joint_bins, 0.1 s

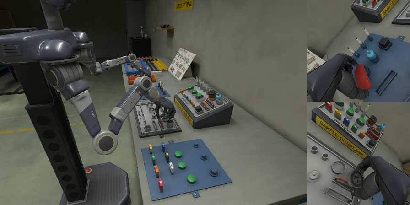R joints 39 33 -62 109 13 -90 32, 496 -147 72, 0 0 -100, 100 0 0, 45, tips 16 15 124, 24 75 125, 6 75 125, -10 43 56, -22 42 51. L joints 81 57 -73 85 70 -67 -26, 495 419 57, 0 0 -100, -94 33 0, 50, tips 15 -2 124, 15 -88 125, 6 -45 62, -10 -42 56, -22 -41 51. Torso joints 600. Base. Camera 286 -843 544, 19 86 -47, 98 -22 -1

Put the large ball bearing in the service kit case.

114 129 125 128 121 123 142 81 128 128 128 128 128 128 128 128 128 128 128 128 128 128 128 125 127 127 129 118 131 145 91 128 128 128 128 128 128 128 128 128 128 128 128 128 128 128 128 128 128 128
